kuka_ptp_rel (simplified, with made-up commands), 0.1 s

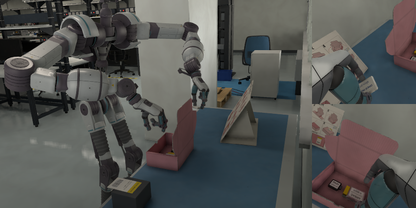R joints 69 69 -83 124 43 -44 58, 553 -212 178, -5 20 -98, 97 26 0, 34, tips 21 20 153, 21 96 154, 9 54 93. L joints 92 68 -110 124 38 -38 70, 547 209 174, -6 -20 -98, -97 26 0, 20, tips 22 -32 154, 22 -88 155, 9 -56 79. Torso joints 547. Base. Camera 1377 -1221 714, -60 74 -30, 79 61 -6

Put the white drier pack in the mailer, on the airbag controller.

L: GRIP(5.0)
SET_base({forward -1.3, left -17.9, turn_left 0.77})
